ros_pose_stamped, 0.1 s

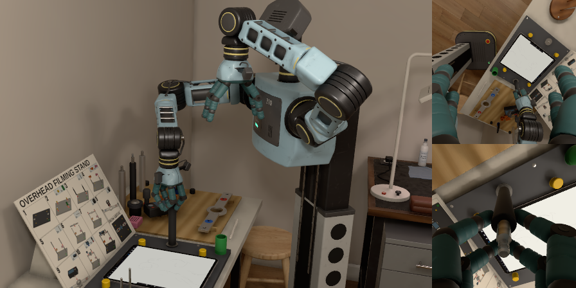R 407 -41 155, 0 -1 -100, -53 85 0, 18, tips 18 -17 130, 19 17 130, -19 4 125, -19 -5 126. L 312 235 512, 0 0 -100, 100 0 0, 112, tips 19 66 131, 19 -66 131, -19 -66 131, -19 66 131. Base. Camera 753 1418 820, -31 -91 -29, -95 31 4
right_pose: {position: {x: 0.4075, y: -0.0406, z: 0.1550}, orientation: {x: 0.274, y: -0.962, z: 0.003, w: 0.003}}
right_gripper: {position: 0.0176}
right_thumb: {thumb_x: 0.0179, thumb_y: -0.0167, thumb_z: 0.1296}
right_index: {index_x: 0.0186, index_y: 0.0171, index_z: 0.1304}
right_middle: {middle_x: -0.0186, middle_y: 0.0043, middle_z: 0.1254}
right_ring: {ring_x: -0.0186, ring_y: -0.0053, ring_z: 0.1259}
left_pose: {position: {x: 0.3118, y: 0.2351, z: 0.5125}, orientation: {x: 0.707, y: 0.707, z: -0.002, w: 0.000}}
left_gripper: {position: 0.1117}
left_thumb: {thumb_x: 0.0186, thumb_y: 0.0661, thumb_z: 0.1310}
left_index: {index_x: 0.0186, index_y: -0.0661, index_z: 0.1310}
left_middle: {middle_x: -0.0186, middle_y: -0.0661, middle_z: 0.1310}
left_ring: {ring_x: -0.0186, ring_y: 0.0661, ring_z: 0.1310}
base: {forward: 0.0000, left: 0.0000, turn_left: 0.000}

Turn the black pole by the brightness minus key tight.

right_pose: {position: {x: 0.4084, y: -0.0416, z: 0.1555}, orientation: {x: 0.223, y: -0.975, z: 0.001, w: 0.000}}
right_gripper: {position: 0.0032}
right_thumb: {thumb_x: 0.0181, thumb_y: 0.0110, thumb_z: 0.1148}
right_index: {index_x: 0.0186, index_y: -0.0236, index_z: 0.1035}
right_middle: {middle_x: -0.0186, middle_y: -0.0216, middle_z: 0.1064}
right_ring: {ring_x: -0.0186, ring_y: 0.0214, ring_z: 0.1068}
left_pose: {position: {x: 0.3119, y: 0.2355, z: 0.5124}, orientation: {x: 0.707, y: 0.707, z: -0.002, w: 0.000}}
base: {forward: 0.0002, left: 0.0002, turn_left: 0.000}
